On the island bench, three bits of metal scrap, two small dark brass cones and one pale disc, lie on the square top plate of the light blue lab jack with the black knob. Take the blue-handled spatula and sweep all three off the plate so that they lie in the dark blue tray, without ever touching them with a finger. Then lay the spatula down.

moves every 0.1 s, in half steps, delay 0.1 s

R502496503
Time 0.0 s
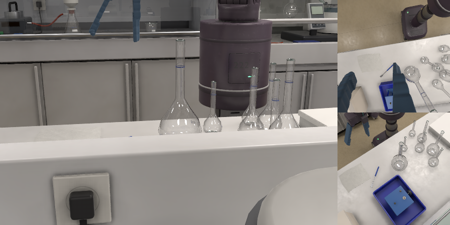C517 R472540568499600500599501515116e502427604

R503500501500504500500
R501506497500510500500
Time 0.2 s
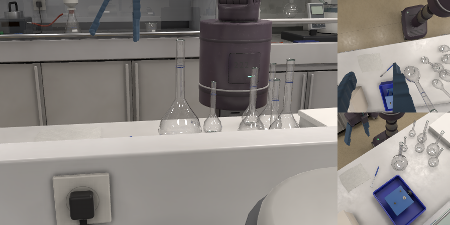C517 R472540568500600500599500515116e502427604

R496514493498520501500
R492522486498532501496
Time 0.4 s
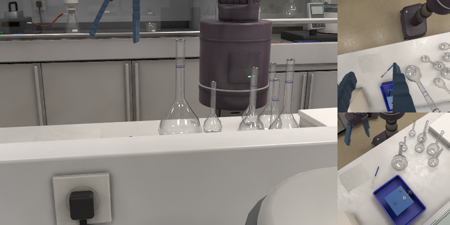C517 R472541567500600500600500510116e502427603

R490532478497546502500
R487544468495560503494
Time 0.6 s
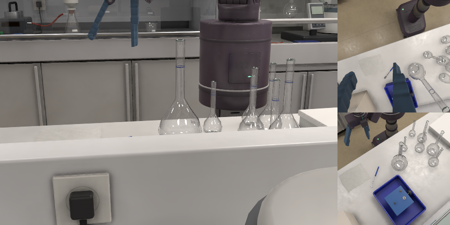C517 R471545565500600500600500495112e501429601

R482550464495570503500
R480556461493578504497
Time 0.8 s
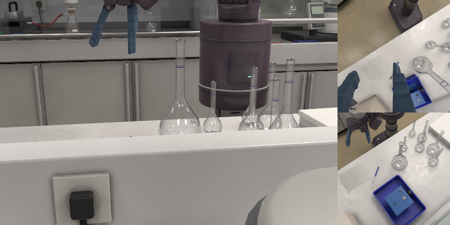C517 R469550561499600499596501472109e500433597

R478560457491582505500
R478560457491584505497
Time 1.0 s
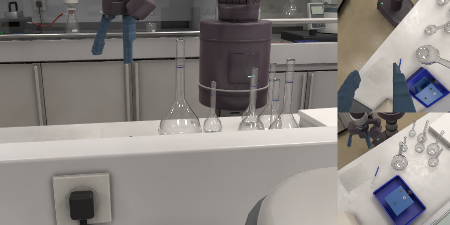C517 R467557557498600499583501444106e498439592

R477560455490582503500
R478560457489582504500
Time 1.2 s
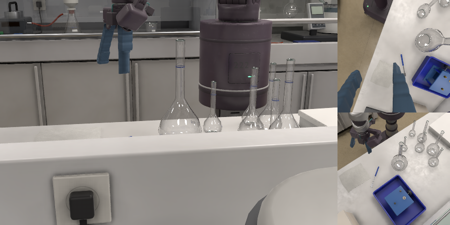C517 R464564552497600498562500421103e497445587

R476562458488584502500
R477558455488584502495
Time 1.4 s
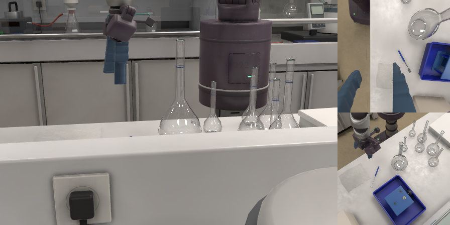C517 R462572547496600496535498406103e495451583

R478560457488582502500
R478560457488582502500
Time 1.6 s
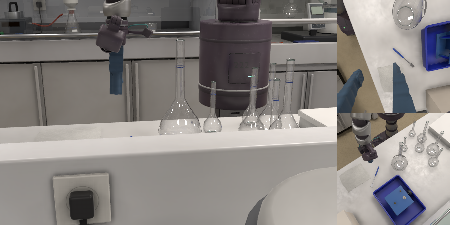C517 R460579542495600495504495400098e493458579

R478558457487580501500
R479552459487574501496
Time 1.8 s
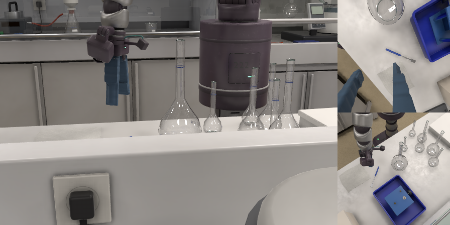C517 R457585538493600494473492404098e492465576

R483544466487562501500
R486532471489550501500
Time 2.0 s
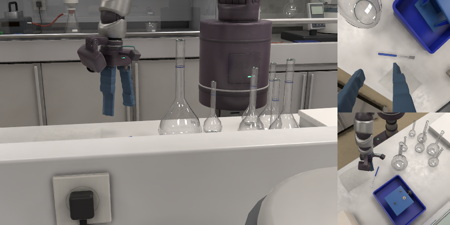C517 R455592533493599493449490415094e491473573

R490524483492536502500
R494514490495522503500
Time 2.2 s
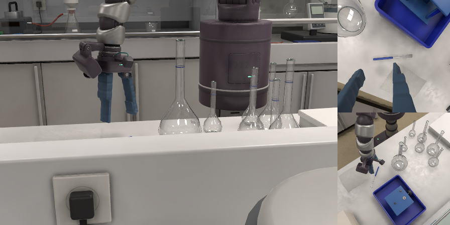C517 R454596531492599491435488425094e490478571

R497500495495510503500
R499496498497504502500
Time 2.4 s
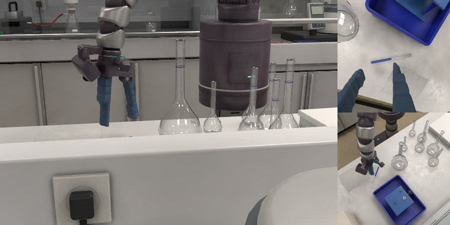C517 R453597530491599491430487430094e490480570

hold
hold
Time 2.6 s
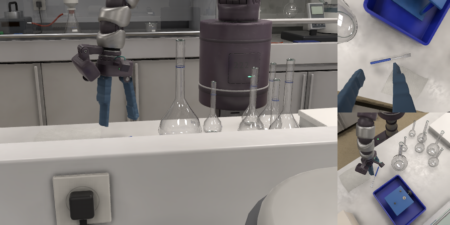C517 R453597529490599490429486431094e490480570

hold
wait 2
R502492503
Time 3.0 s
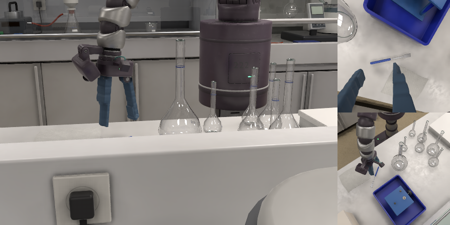C517 R453597529490599490430485430094e490480570

hold
hold
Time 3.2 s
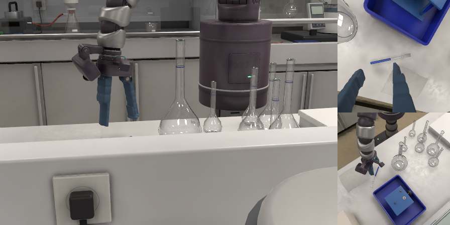C517 R453596529490599489430485430094e491479570

hold
hold
R504504500
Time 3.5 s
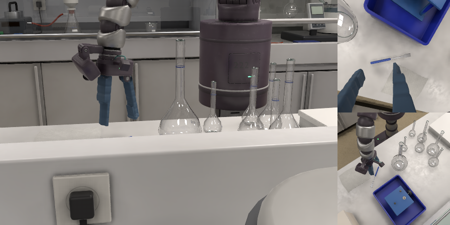C517 R453597529490599490430485430094e491479571

R507514496
R509530492
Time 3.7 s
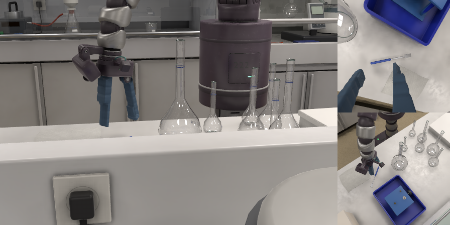C517 R454598529490599490430486430094e491480570

R510540490
R510540490
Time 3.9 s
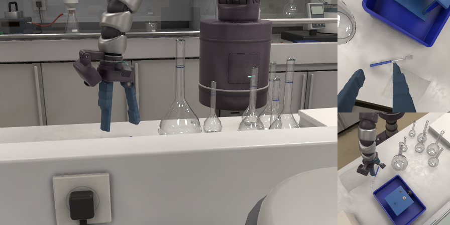C517 R454602528490599490430486430094e491483569

R508534493499498503500
R504524500
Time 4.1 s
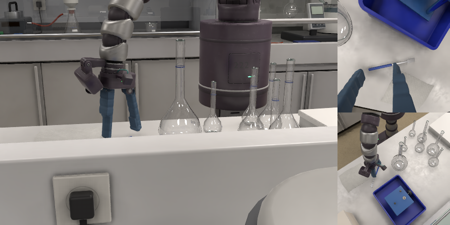C517 R455607527490599490430486430094e491487568

R501516502498500501500
R499512503
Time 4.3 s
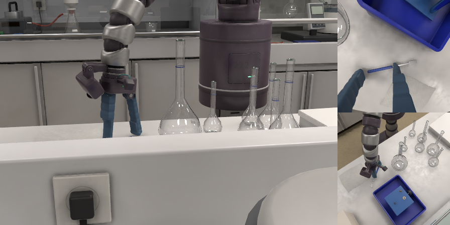C517 R455609527490599490430486430094e492490567

R501510502
hold
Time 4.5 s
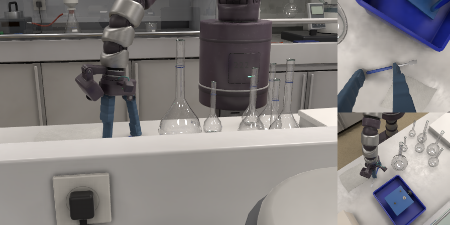C517 R455610526490599490430485430094e491492567

hold
R504506503500500500478
hold
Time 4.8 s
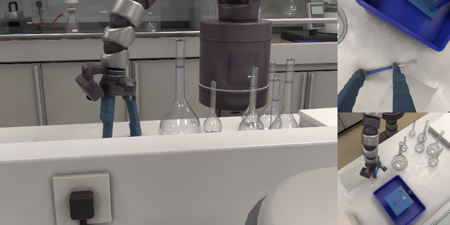C517 R455610526489599489430485430095e491492567

hold
R500506500
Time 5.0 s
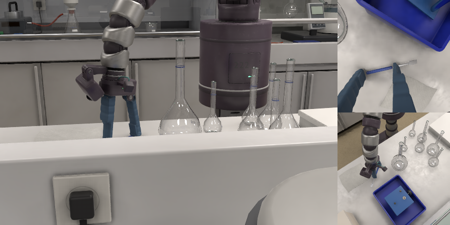C517 R456610527490599490430486430089e491492567

hold
hold
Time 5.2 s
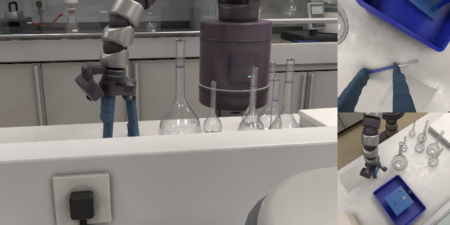C517 R455610527490599490430486430083e491492567

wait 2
R498496505498496501500
R497482506497492502500
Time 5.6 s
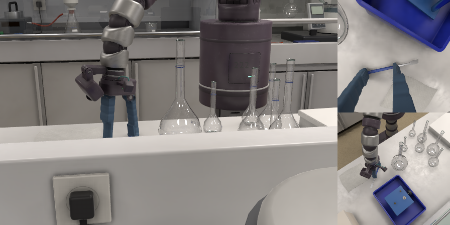C517 R455610526490599490430486430083e491492567

R495456507497484502500
R495432507498476501500
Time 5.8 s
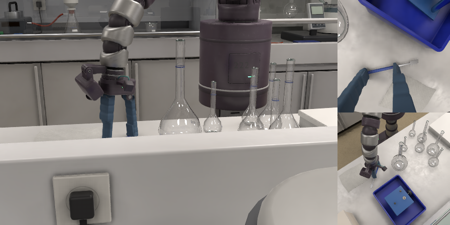C517 R455610527490599489432485428083e491491568

R496432497500468500500
R500446488499462503500
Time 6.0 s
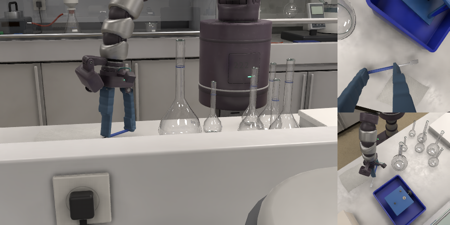C517 R454603527489598486439483423083e490484570

R506450474496452505500
R511450462495440507500
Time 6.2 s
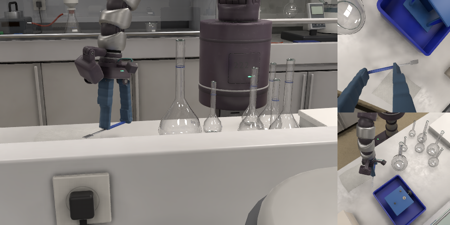C517 R454597526490598485451482415083e490480571

R515450453494426510500
R515454446491418512500
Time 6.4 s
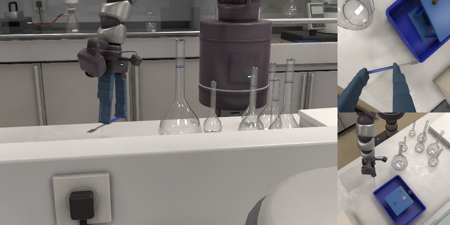C517 R455592522491598481471480406083e491476571

R515456441488416516500
R514458439487414519500
